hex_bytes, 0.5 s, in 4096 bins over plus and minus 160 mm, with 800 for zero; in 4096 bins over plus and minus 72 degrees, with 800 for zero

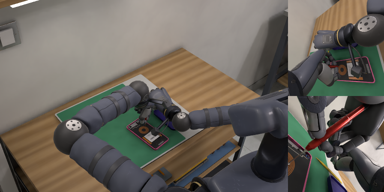R 45 961 1072, -26 64 73, -52 -72 45, 0, tips 35 65 102, 21 42 64, 5 40 64, -10 38 59, -22 38 55. L 24 951 926, -12 98 -15, -34 -18 -92, 0, tips 17 -36 107, 18 -57 108, 6 -45 63, -11 -43 56, -22 -42 51. Base. Camera 1796, 2 66 75, 100 -2 0

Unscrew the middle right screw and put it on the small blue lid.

800800800800800800FFF8008008008008008008008008008008008008008008008048098027E084D642FFF800800800800800800800800800800800800800800800800800800
